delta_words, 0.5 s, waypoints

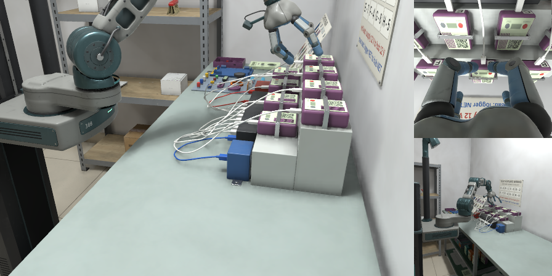R 255 240 1046, 42 90 -12, 79 -30 54, 91, tips 0 -26 157, 26 0 157, 0 83 157, -87 0 158. Base. Camera 1276, 0 44 90, 100 1 0

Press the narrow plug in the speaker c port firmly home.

R left 1 up 5 tipaway 2 tipleft 3 open 1t500499500i500500500m500500500r500500500 B500500500
